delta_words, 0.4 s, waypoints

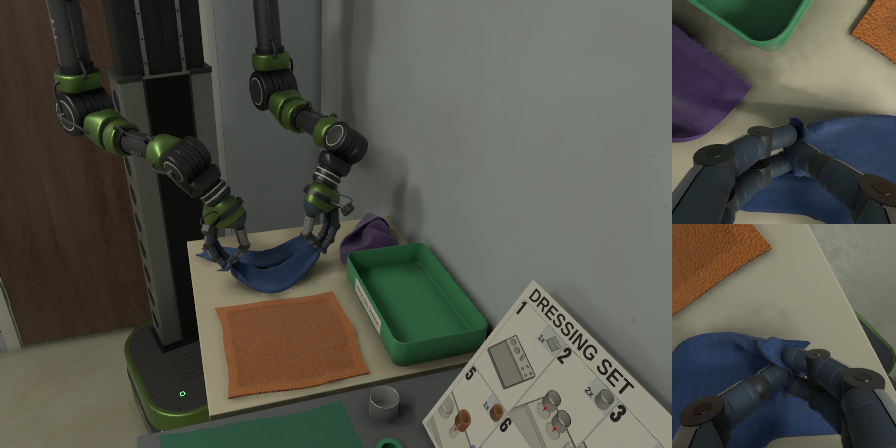R -216 681 1006, 0 100 0, -98 0 20, 0, tips 0 -5 145, 12 7 147, -12 6 146. L -17 681 1080, 0 100 0, -70 0 -71, 0, tips 0 11 142, 12 1 145, -12 1 145. Base. Camera 1564, 1 50 86, 100 -2 0

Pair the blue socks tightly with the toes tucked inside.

R left 14 away 57t500523487i500481490m500482490 L left 12 down 1 away 62t500483491i500514492m500514492 B500500500
